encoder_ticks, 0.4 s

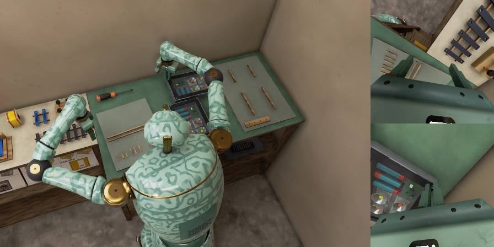R joints 128 32 -109 62 140 -107 115, 688 -279 855, 0 -1 -100, 81 58 0, 8. L joints 122 51 -79 109 153 -134 32, 524 241 916, 0 0 -100, 98 21 0, 90. Torso joints 121. Base. Camera -295 251 2138, 44 -30 -85, -50 -86 5
3499,2410,804,2750,3645,836,3359,8,3431,2626,1145,3283,3785,522,2412,90,121,0,0,2048

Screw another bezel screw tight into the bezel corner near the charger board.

3543,2394,714,2749,3689,889,3786,0,3431,2627,1145,3283,3785,522,2412,90,121,0,0,2048
